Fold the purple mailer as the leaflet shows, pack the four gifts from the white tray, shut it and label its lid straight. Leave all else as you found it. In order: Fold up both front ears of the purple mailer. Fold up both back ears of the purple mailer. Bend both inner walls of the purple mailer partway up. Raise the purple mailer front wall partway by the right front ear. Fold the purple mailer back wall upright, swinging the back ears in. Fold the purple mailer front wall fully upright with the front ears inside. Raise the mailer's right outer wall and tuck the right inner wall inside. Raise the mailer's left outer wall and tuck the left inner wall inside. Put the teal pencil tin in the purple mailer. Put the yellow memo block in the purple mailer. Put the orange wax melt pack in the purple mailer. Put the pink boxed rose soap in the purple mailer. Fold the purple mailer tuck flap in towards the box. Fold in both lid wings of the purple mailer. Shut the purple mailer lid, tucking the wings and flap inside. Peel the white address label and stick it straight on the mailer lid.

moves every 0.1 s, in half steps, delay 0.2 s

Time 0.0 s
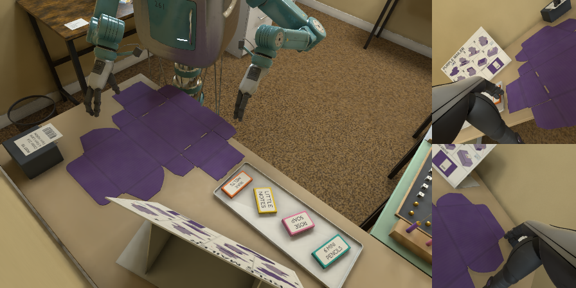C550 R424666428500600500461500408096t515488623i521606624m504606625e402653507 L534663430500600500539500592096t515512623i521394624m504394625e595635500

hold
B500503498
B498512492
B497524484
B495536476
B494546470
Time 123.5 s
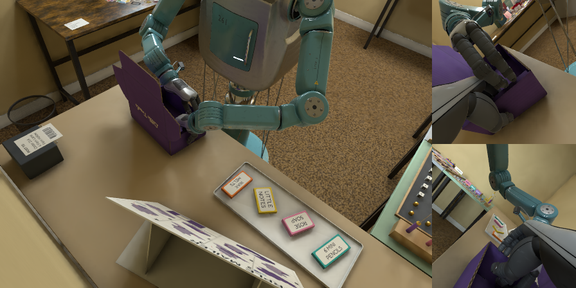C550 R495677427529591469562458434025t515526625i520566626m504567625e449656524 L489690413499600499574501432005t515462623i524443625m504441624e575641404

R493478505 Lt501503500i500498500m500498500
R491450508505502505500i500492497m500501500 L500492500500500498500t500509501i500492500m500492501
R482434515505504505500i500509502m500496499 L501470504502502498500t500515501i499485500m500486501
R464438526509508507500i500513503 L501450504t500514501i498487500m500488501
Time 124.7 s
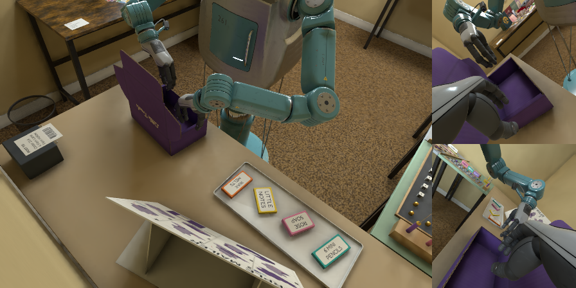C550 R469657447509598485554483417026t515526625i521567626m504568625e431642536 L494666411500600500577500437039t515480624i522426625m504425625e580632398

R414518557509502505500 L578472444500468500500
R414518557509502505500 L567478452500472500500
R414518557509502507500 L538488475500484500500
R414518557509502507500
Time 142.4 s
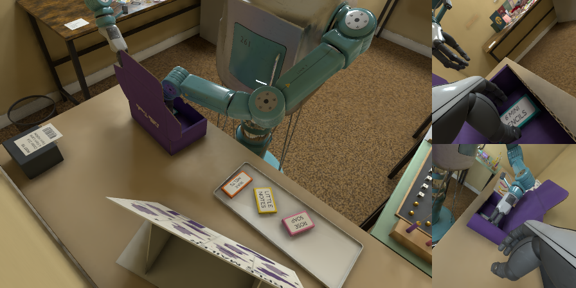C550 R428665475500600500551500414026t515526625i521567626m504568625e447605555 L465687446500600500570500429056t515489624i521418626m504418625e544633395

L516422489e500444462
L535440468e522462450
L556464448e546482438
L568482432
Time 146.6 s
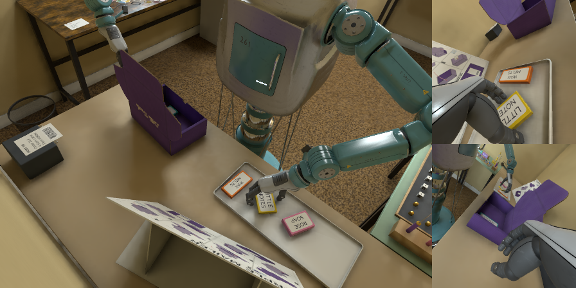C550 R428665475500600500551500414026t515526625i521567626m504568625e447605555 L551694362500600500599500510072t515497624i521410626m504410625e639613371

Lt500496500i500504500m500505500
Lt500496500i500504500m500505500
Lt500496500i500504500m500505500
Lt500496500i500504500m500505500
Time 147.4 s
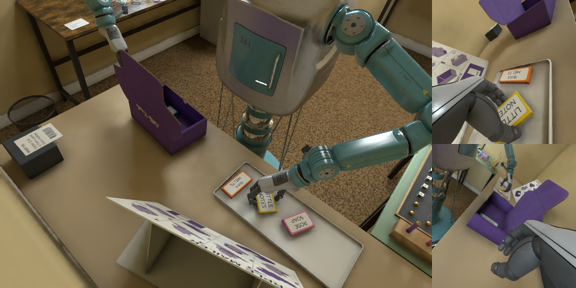C550 R428665475500600500551500414026t515526625i521567626m504568625e447605555 L551694362500600500599500510054t516488625i521419626m504420625e639613371

Lt500490499i500503499m500503499
Lt501485498i500506499m500505499
Li500508499
Lt500486498i500509499m500506499
Lt500487499
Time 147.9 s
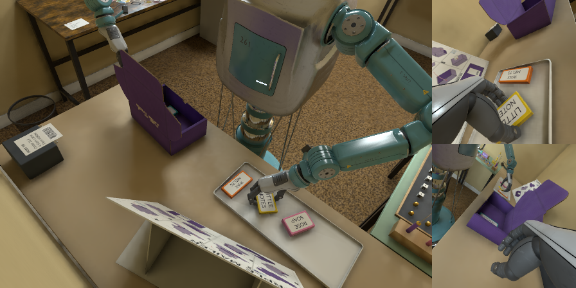C550 R428665475500600500551500414026t515526625i521567626m504568625e447605555 L551694362500600500599500510052t515487624i521420625m504420625e639613371

hold
hold
L500490500
L500474500
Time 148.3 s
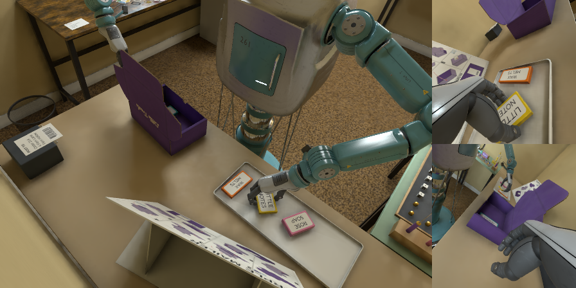C550 R428665475500600500551500414026t515526625i521567626m504568625e447605555 L551694362500600500599500510051t515487624i521421625m504420625e639613371

L500450500
L498430500
L489418508500506500500
L481416517500512500500
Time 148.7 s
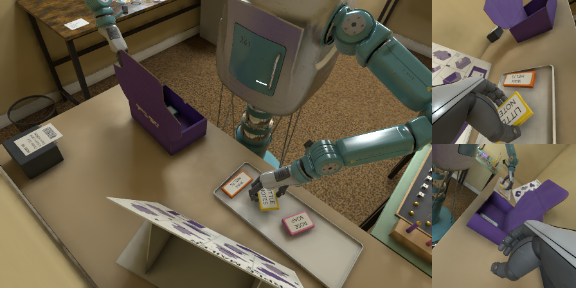C550 R428665475500600500551500414026t515526625i521567626m504568625e447605555 L551686362500600500599500510051t515487624i521421625m504421625e641610371

L463428536500520500500e484488487
L450444551500526500500
L435464561500534500500
L430482568502538500500
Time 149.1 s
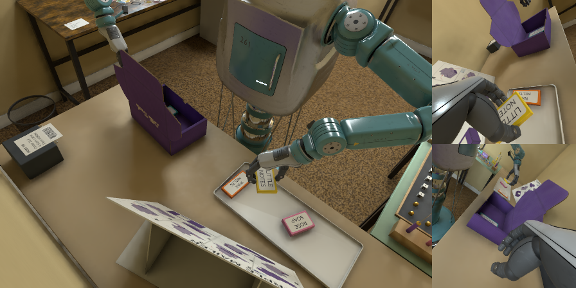C550 R428665475500600500551500414026t515526625i521567626m504568625e447605555 L544669369500600500600500497051t515487624i521421625m504421625e639606369

L427494571502538500500
L427498571500538500500
L429498571500538500500
L429498571500540502500
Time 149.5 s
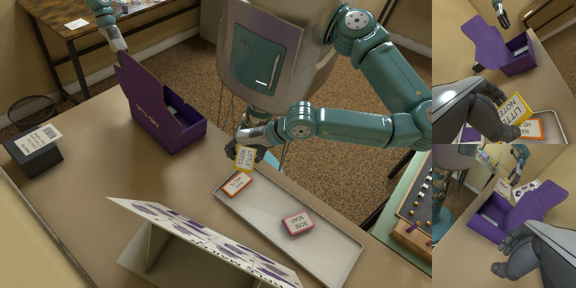C550 R428665475500600500551500414026t515526625i521567626m504568625e447605555 L531667382500600500596500473051t515487624i521421625m504421625e627612364

L429498571500540502500e397520489
L427496573500538500500e391514494
L427496571500534500500e389514502
L425498571500530502500e392514512
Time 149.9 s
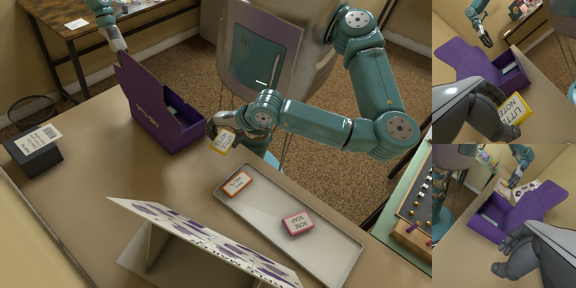C550 R428664475500600500551500414026t515526625i521567626m504568625e447605555 L516666397500600500584500446051t515487624i521421625m504421625e606618360

L425500571500522502500
L426502569500516500500
L428504567
L428504565
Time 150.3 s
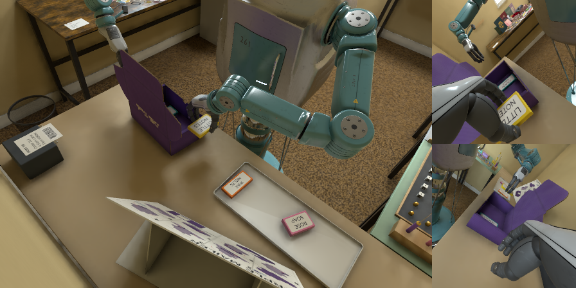C550 R428664475500600500551500414026t515526625i521567626m504568625e447605555 L500666412500600500572500431051t515487624i521421625m504421625e583621362

L431512562500500502500
L439522557t502486498
L456540540
L475556520
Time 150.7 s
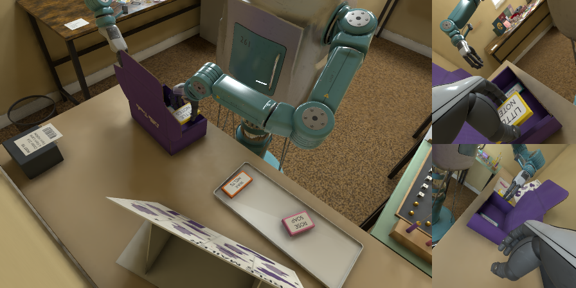C550 R428665475500600500551500414026t515526625i521567626m504568625e447605555 L485668425500600500570500429051t515487624i521421625m504421625e564623370

L491566508e495526517
L498566502
L500562500
L500558500
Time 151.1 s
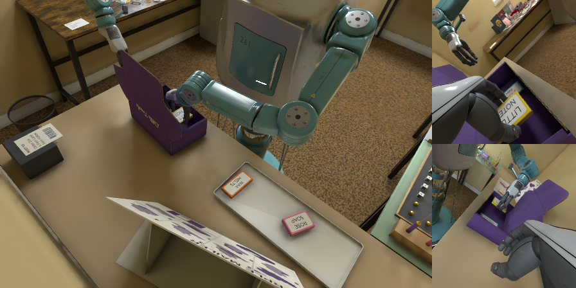C550 R428665475500600500551500414026t515526625i521567626m504568625e447605555 L481680430500600500570500429051t516487624i521421625m504421625e558628377

L500544500
L500528500t500486498i499509499
L500520500
L500516498
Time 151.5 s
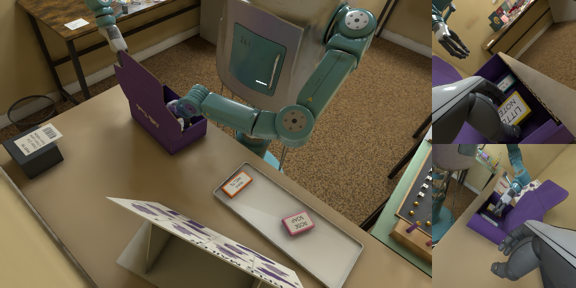C550 R428665475500600500551500414026t515526625i521567626m504568625e447605555 L481691430500600500570500429051t516487624i521421625m504421625e559633379

L500510500
hold
hold
hold
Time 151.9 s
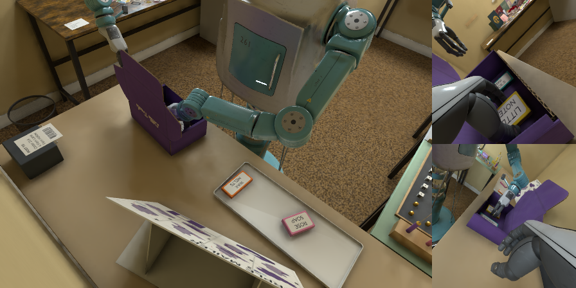C550 R428665475500600500551500414026t515526625i521567626m504568625e447605555 L480694430500600500570500429051t516487624i521421625m504421625e560635380

Lt500493500i500504500m500503500
Lt500500501i500501500m500501500
Lt500501500i500499500m500499500
Lt500501500i500498500m500498500
Lt500501499i500497500m500497500
Lt500502500i500497500m500497500
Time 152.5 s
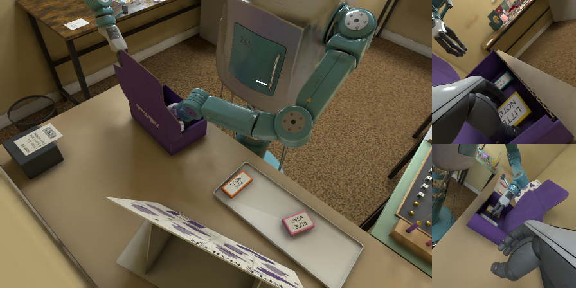C550 R428665475500600500551500414026t515526625i521567626m504568625e447605555 L480694430500600500570500429054t516489625i521420625m504420625e560635380

Lt500507500i500492500m500492500
Lt499512500i500487500m500487500
Lt499516500i500484500m500483500
Lt500516499i500484499m500482500
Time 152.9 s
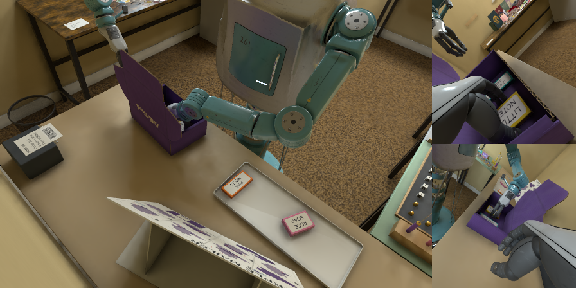C550 R428665475500600500551500414026t515526625i521567626m504568625e447605555 L480694430500600500570500429065t516493624i521413625m504414625e560635380

Lt500511499
Li500495499
Lt500503499
hold
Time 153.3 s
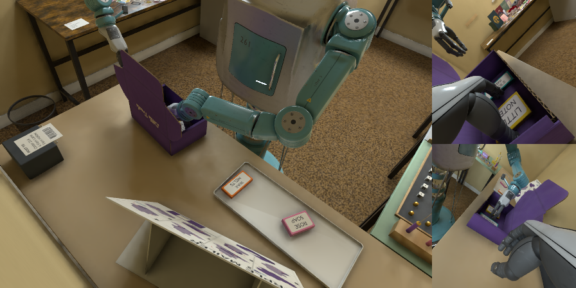C550 R428665475500600500551500414026t515526625i521567626m504568625e447605555 L480694430500600500570500429096t515510624i521395624m504394626e560635380

hold
L500498500
L500492500
L500484500
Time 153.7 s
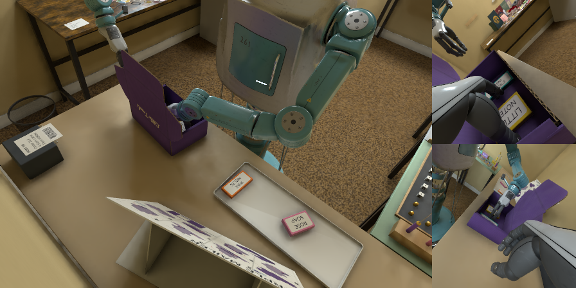C550 R428665475500600500551500414026t515526625i521567626m504568625e447605555 L480694430500600500570500429096t516512623i521394624m504394625e560635380

L500476500
L500474498
L498462502
L495442509
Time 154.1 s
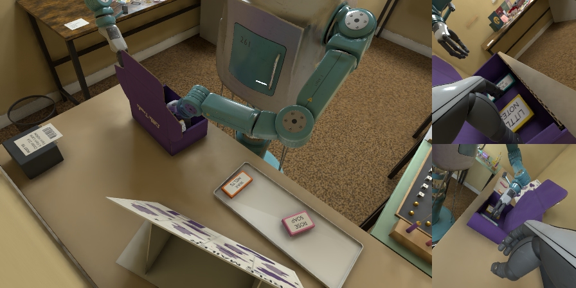C550 R428665475500600500551500414026t515526625i521567626m504568625e447605555 L481690430500600500570500429096t516513623i521394624m504394625e560634380

L496426511
L498420511e486458486
L513430494500494500500
L537448467500486500500
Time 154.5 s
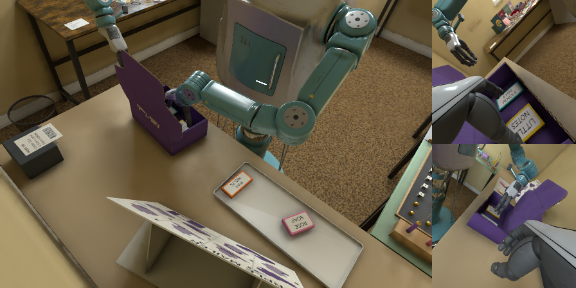C550 R428665475500600500551500414026t515526625i521567626m504568625e447605555 L480677431500600500570500429096t516513623i521394624m504394625e558629378

L560468443500480500500
L570484432500478500500
L573496429502474498500
L571500429502470498500
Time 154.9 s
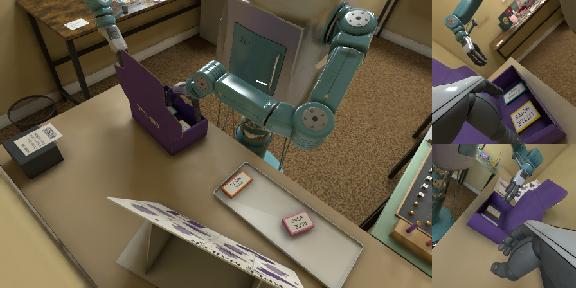C550 R428665475500600500551500414026t515526625i521567626m504568625e447605555 L489667423499600500578501437096t516513623i521394624m504393625e565623370

L566502434500466498500
L557504442500464500500
L546504450500462500500
L537508457500462498500
